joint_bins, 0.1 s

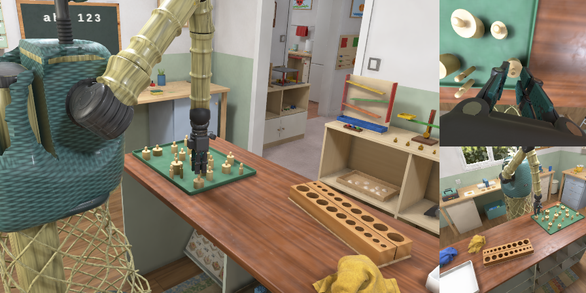R joints 137 -10 19 129 -38 -10 70, 504 -45 95, -1 -1 -100, -22 -98 1, 24. Torso joints 695. Base. Camera -284 -1191 727, 57 74 -36, 80 -60 3

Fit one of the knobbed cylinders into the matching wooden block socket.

127 127 127 128 128 129 128 54 128 128 128 128
